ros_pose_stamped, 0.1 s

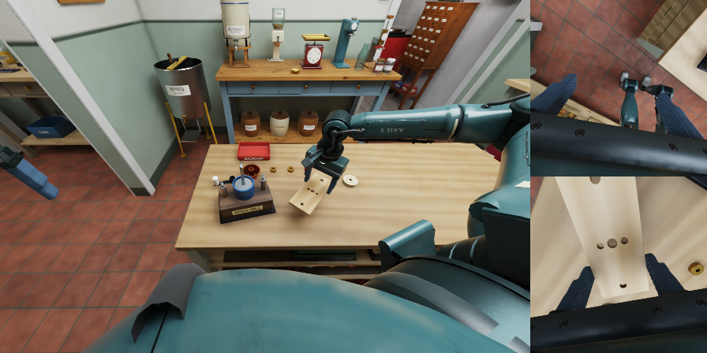R 392 -341 101, 0 1 -100, 88 47 0, 71. L 421 292 300, 0 0 -100, 0 -100 0, 110. Base. Head -23 46. Camera 104 -31 531, 64 -27 -72, -39 -92 0
right_pose: {position: {x: 0.3920, y: -0.3406, z: 0.1007}, orientation: {x: -0.516, y: -0.856, z: -0.002, w: 0.002}}
right_gripper: {position: 0.0711}
left_pose: {position: {x: 0.4207, y: 0.2920, z: 0.2999}, orientation: {x: -1.000, y: -0.001, z: 0.000, w: 0.000}}
left_gripper: {position: 0.1100}
base: {forward: 0.0000, left: 0.0000, turn_left: 0.000}
head: {pan: -0.398, tilt: 0.799}

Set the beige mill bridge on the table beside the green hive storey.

right_pose: {position: {x: 0.3920, y: -0.3406, z: 0.0497}, orientation: {x: -0.478, y: -0.878, z: -0.002, w: 0.002}}
right_gripper: {position: 0.0607}
left_pose: {position: {x: 0.4208, y: 0.2920, z: 0.2997}, orientation: {x: -1.000, y: 0.000, z: 0.000, w: 0.000}}
head: {pan: -0.397, tilt: 0.798}
